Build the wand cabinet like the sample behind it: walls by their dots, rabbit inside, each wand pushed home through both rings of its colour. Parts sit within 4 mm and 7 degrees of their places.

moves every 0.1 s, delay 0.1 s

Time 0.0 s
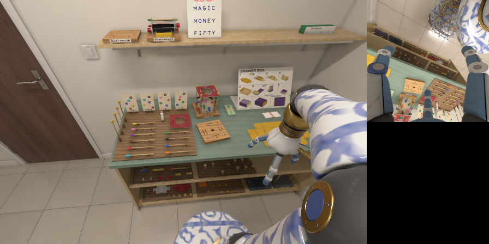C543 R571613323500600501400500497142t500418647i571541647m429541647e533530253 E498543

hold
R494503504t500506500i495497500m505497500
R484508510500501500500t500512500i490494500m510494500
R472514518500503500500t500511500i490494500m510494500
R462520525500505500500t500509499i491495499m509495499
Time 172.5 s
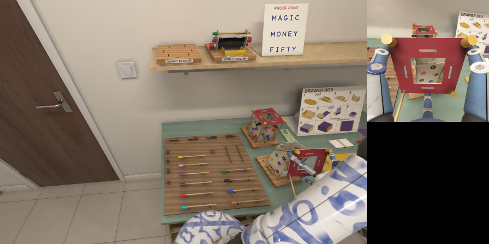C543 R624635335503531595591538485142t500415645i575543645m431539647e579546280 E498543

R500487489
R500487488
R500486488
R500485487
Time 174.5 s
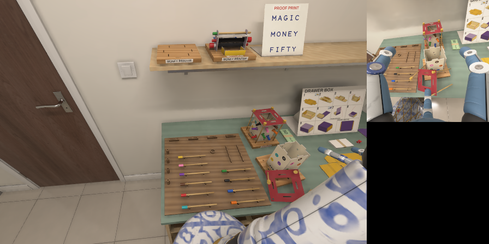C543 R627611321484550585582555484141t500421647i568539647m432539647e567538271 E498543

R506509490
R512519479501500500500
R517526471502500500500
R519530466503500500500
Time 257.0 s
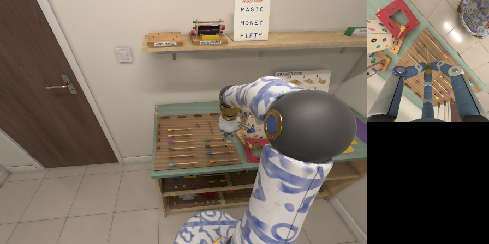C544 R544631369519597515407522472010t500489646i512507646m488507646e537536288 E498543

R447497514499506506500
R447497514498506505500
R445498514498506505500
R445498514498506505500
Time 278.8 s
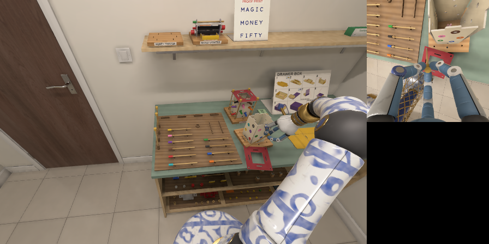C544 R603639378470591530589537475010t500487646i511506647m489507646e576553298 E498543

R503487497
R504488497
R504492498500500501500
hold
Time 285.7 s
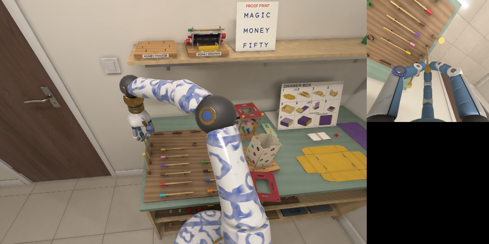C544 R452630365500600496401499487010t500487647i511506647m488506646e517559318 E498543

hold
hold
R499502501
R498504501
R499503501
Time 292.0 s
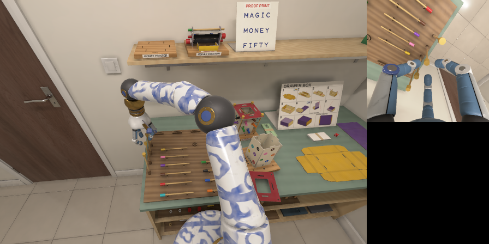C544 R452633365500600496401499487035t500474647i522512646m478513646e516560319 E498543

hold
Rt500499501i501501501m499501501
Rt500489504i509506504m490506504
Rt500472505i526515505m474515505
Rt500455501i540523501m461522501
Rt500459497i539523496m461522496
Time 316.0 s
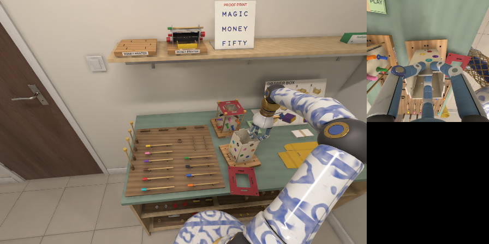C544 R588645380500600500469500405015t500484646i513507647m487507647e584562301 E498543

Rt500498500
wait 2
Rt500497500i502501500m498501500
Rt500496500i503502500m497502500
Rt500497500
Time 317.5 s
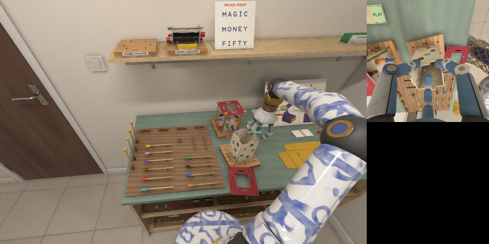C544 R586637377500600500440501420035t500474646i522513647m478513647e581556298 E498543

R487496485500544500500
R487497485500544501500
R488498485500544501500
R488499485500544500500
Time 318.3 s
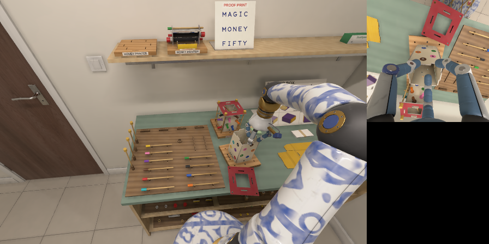C543 R577636366501600501403500526036t500474646i522513647m478513647e566543291 E498543

R499507500
hold
R500500499
hold
R500501500t500503500i497498500m503498500
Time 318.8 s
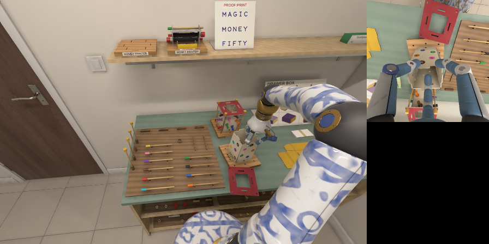C544 R577637366500600500405500531036t500474646i522513647m478513647e566544291 E498543

R500507500t500505500i495497500m505497500
R500514500e508505503
R500517500i497498499m503498499e508506504
R501516501t500505498i493496496m508495496
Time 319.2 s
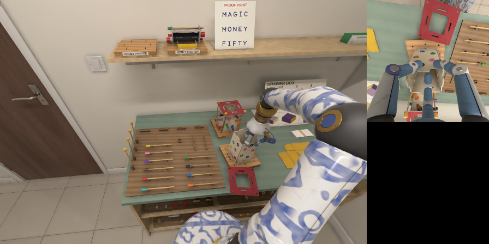C544 R577643366500600500405500531026t500479646i518510647m482511647e568545292 E498543

R500510500t500501500i499500500m500499500
hold
hold
R500499500t500501501i499499501m502499501
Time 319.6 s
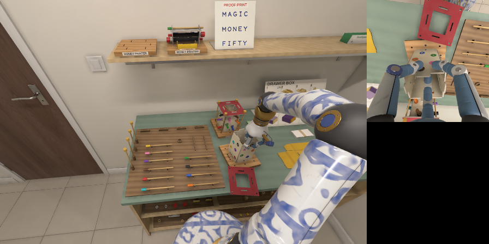C543 R577645366500600500405500531023t500480646i516510646m483509647e569546293 E498543

Rt500504500i496497500m505498500
Rt500505500m505497500
Rt500505500i495497500m505497500
Rt500505500i495498500m505497500
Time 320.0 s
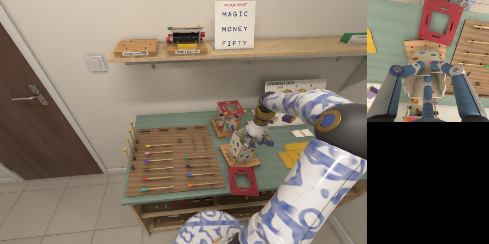C544 R577645366500600500405500531013t500485647i513507647m488507647e569546293 E498543

Rt500505500i495498500m505497500
Rt500505500i495497500m506497500
Rt500505500i494497499m501500499
Rt500500499i494497499
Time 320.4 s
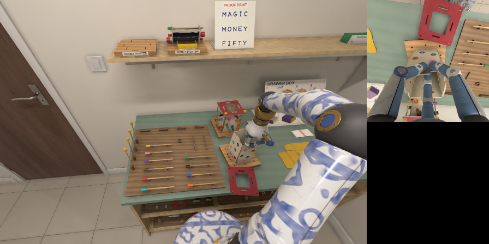C544 R577645366500600500405500531005t500490647i509505648m491505648e569546293 E498543

Rt500503498i495498497m507496496
Rt500506497i492497495m513492493
Rt500507497i492496494m513493494
Rt500506497m511494494
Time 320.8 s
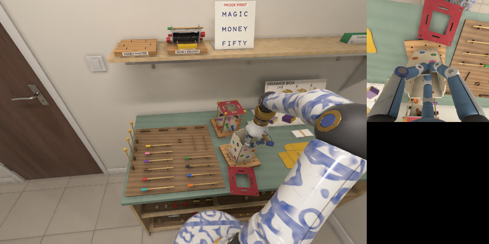C544 R577645366500600500405500531002t500491646i507503646m491505647e569546293 E498543

Ri491497495
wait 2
R500500499
R501501498
hold
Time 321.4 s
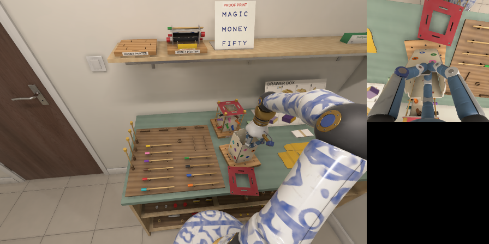C544 R577645366500600500405500531001t500492646i507503646m491505647e569546293 E498543

hold
R500500500
hold
Rt500504498i494498497m508495496
Rt500501499i498499499m503498499
Rt500499500i501500500m499500500
Rt500499500i501501500m499501500
Rt500498500i501501500m499501500
Rt500497500i502502500m498501500
Rt500497500i502502500m498501499
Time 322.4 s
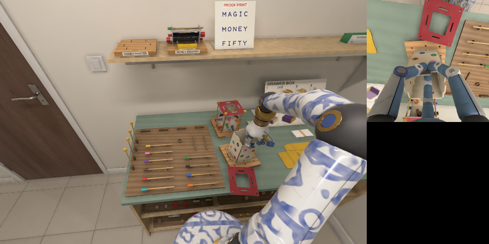C544 R577645365500600500405500531006t500489646i509503646m489507648e569546293 E498543

hold
Ri502502500
hold
Rt500497500i503503500m498501500
Rt500495500i504503500m497502499
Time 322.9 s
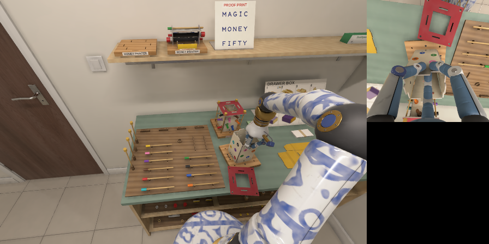C544 R577645365500600500405500531012t500486646i512506646m488507647e569546293 E498543

Rm497501500
Rm498501500
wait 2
Rt500497500i503502500m497502500
hold
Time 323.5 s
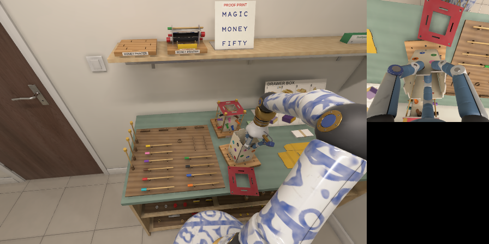C544 R577645365500600500405500531020t500482646i516509646m484509647e569546293 E498543

hold
hold
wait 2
R500487500
R500475500
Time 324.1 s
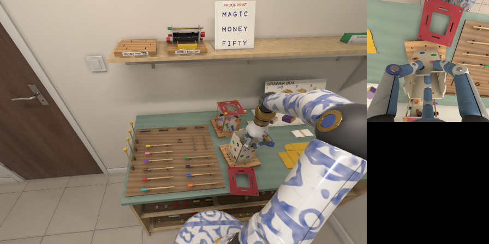C544 R577645365500600500405500531026t500479646i518510646m482511647e568545292 E498543

R500471499
R500476500500501501500
R500486500
hold
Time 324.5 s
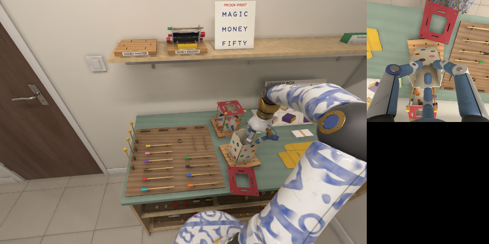C544 R577634365500600501405500532026t500479646i518510646m482511647e566543289 E498543

hold
hold
Rt500495502i504503501m496502501
Rt500474505i524514505m476513505
Rt500446501i552530499m449529499
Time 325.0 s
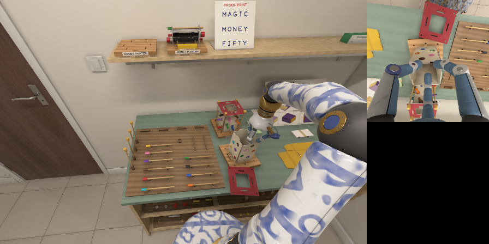C544 R577633365500600501405500532040t500471649i524514648m476514649e566543289 E498543

Rt500428485i561535488m434538484
Rt500443480i555532477m445532477
Rt500465480m467519480
Rt500485489
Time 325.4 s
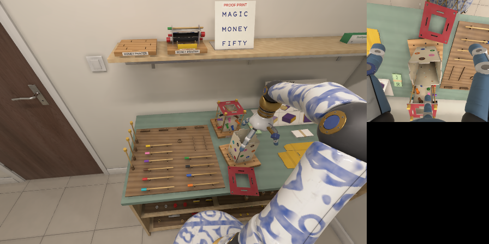C544 R577633365500600501405500532142t500401635i590552634m409552633e566543289 E498543

hold
Rt500493493
hold
hold
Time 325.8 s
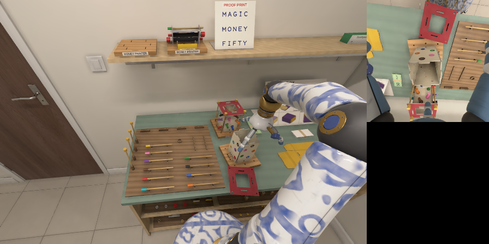C544 R577633365500600501405500532142t500391627i595555629m405555629e566543289 E498543

R500501498500506500500t500506505i495497503m506497504
R500502494501516500500t500505505m510495507
R499503490502529500500t500505504i495497503m505497503
R499504487502540501500t500506505i495497503m504497503
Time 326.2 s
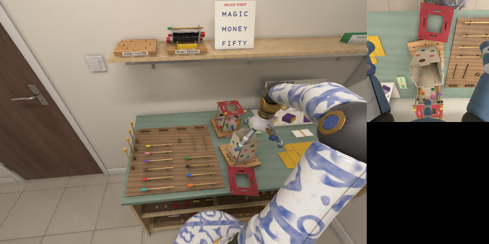C544 R577634363500600502415499553142t500396632i589551633m412551634e563541287 E498543

R499504486503547502500t500504502
R500504487503549502500t500506504i493496505m506496505
R499503488503550503500t500501500i499499501m501500500
R499503489502549504500t500503502i495497503m504498502
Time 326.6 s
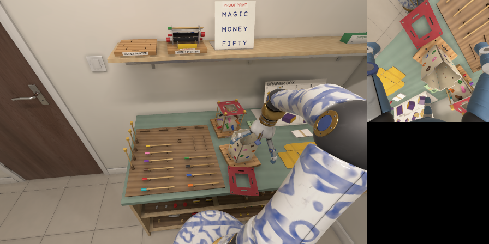C543 R577636358499600507472493596142t500402635i583548637m416548637e557537283 E498543

R500503489502549504500t500499500i502501499m499501499
R500504490503549504500
R499504490503550505500
R499505490502550506500
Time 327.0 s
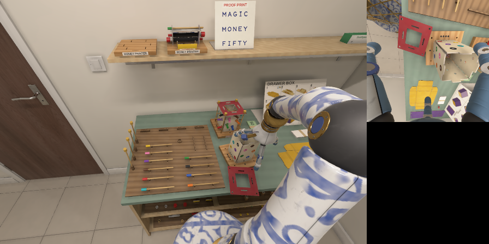C544 R577638353499599512545490589142t500401635i585549636m415549636e552535280 E498543

R499505490502549507500
R499506490502549507500
R499507490502549507500
R498509490502548508500
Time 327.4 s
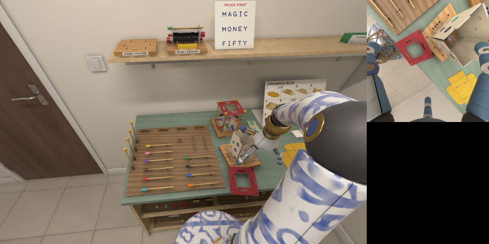C543 R576640349499599516594496535142t500401635i585549636m415549636e549534278 E498543

R498510490503548509500
R498513489502548509500
R497520488501543508500
R495529487501535507500e507502503
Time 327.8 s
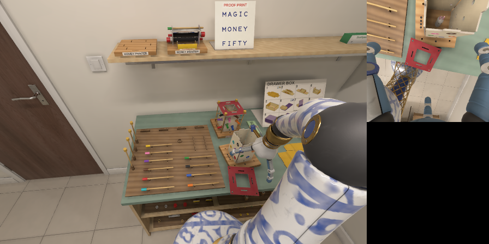C543 R575647345498598520594509466142t500401635i585549636m415549636e547533277 E498543

R494541486501523505500
R493552488501510502500
R494549493
R496537499
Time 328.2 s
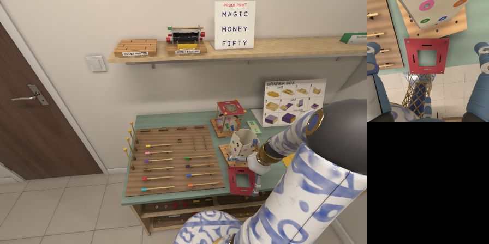C544 R573666340498598522584513447142t500401635i585549636m415549636e556537285 E498543

R498522501
hold
R500501500
hold
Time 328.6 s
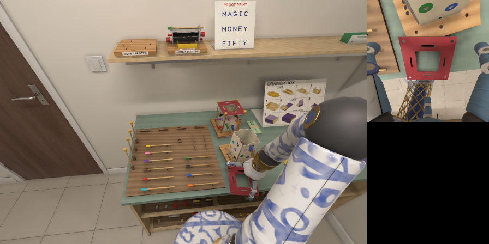C543 R572672340499598522584513448142t500401635i585549636m415549636e559540289 E498543

Rt500501501i499500501m501500501
R500505502i499499501m502499501
R500514503t500504503i494497504m506497504
R500520504t500503502i498498502m503498502
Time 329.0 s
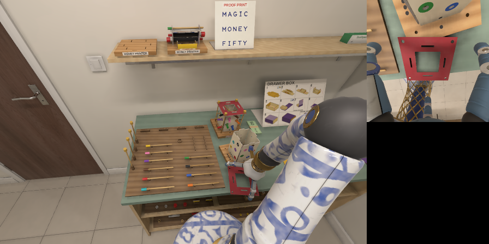C543 R572675341498598522584513448142t500403637i583548637m417548637e561542292 E498543

R499520504501500500500i497498502m503498502
R499518503t500505503i493496504m506496504
R500514503t500501501i498499501m501500501
R500509502i502501499m498501499
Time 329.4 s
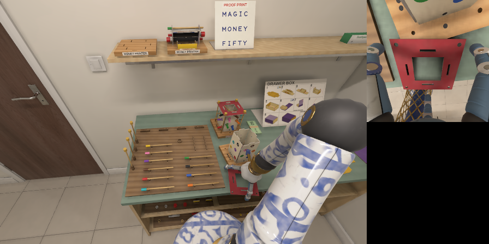C544 R572683342498597522584513448142t500407640i578545641m422545641e565547298 E498543

R500504501t500498499
hold
Rt500501501i501500500
Rt500507505i495497504m505497504
Rt500513508i490494507m509495507
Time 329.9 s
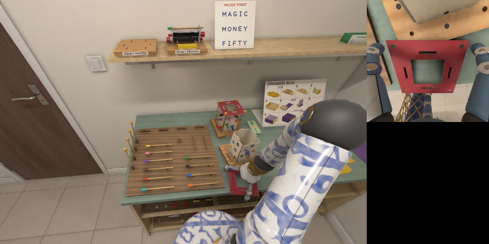C544 R572684343499597522584513448142t500406639i582547639m419547639e566548299 E498543

Rt500513506i489494507m510495507
Rt500509503i490495504m510494504
Rt500499499i498498501m502499500
Rt500501500i495495503m503498501
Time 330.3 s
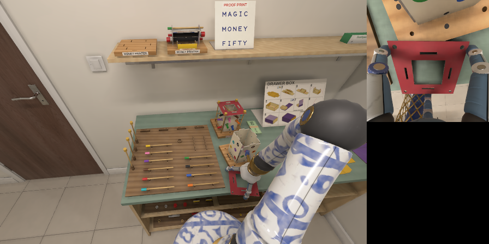C544 R572684343499597522584513448142t500416645i574544644m427542645e566548299 E498543

Ri495495503
Rt500509504i491493505m507496504
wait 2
R500499500i492493504
R500494500t500507503
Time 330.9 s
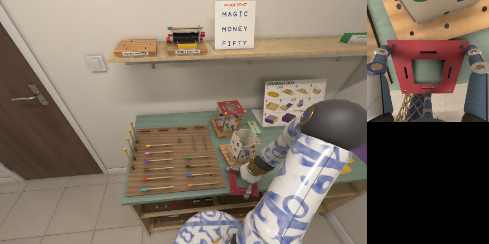C544 R572684343499597522584513448142t500415645i574543645m428541646e566547298 E498543

R500487499
R501482498
R501477498
R501468498i492492504m506497502
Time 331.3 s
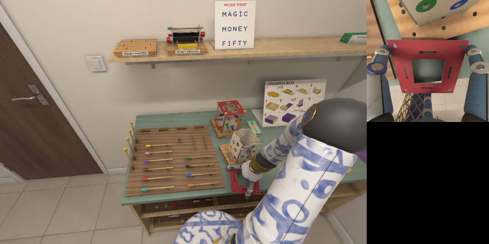C544 R572676342499597523584513448142t500415645i575543644m428541646e561543293 E498543

R501458498
R501453499
R502452502
R503453506499499500500
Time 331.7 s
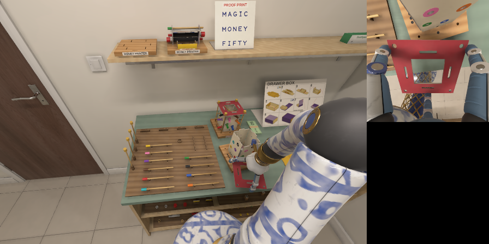C543 R573657342499597523584514448142t500415645i575543644m429541646e550535280 E498543

R503455512498498500500t501508503i492492504m504497502
R503460522497495499500
R503466531495493498500
R503477538494492498500
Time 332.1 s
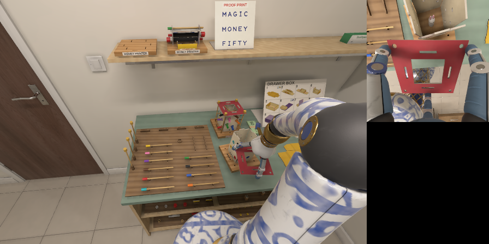C543 R574640350499598519588510453142t500415645i575543644m428541646e546533277 E498543

R503486543494491498500e517512531
R503493546494491498500
R503497546495491498500
R502499543495491498500
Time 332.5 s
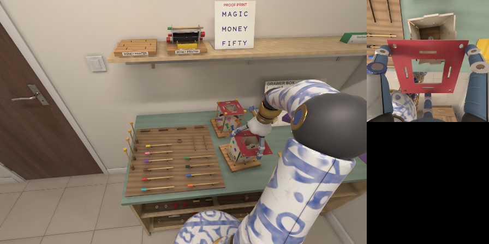C544 R575635369499600509594504465142t500415645i575543644m428541646e553540293 E498543

R502501538495491498500
R501508525497493498500
R500513511499496499500
R500509502
